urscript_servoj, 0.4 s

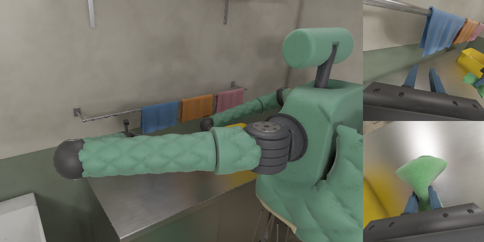R joints 76 42 -99 111 72 -76 -97, 693 -130 114, 0 0 -100, 19 98 0, 24. L joints 87 57 -109 104 43 1 38, 887 210 279, 61 -71 -34, -76 -65 0, 30. Torso joints 921. Base. Camera -270 881 948, 70 -59 -40, -64 -77 3
servoj([1.3258, 0.7383, -1.7342, 1.9415, 1.2507, -1.3275, -1.6879]) # right
rq_move(200) # right
servoj([1.5252, 0.9966, -1.9064, 1.8077, 0.7529, 0.0257, 0.6712]) # left
rq_move(187) # left
set_torso([0.921])
set_base([0.000, 0.000, 0.0000])

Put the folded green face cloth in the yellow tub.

servoj([1.3777, 0.8457, -1.6980, 2.0200, 1.3134, -1.3771, -1.7390]) # right
rq_move(210) # right
servoj([1.5253, 0.9964, -1.9070, 1.8068, 0.7533, 0.0268, 0.6719]) # left
set_base([0.000, 0.000, 0.0003])
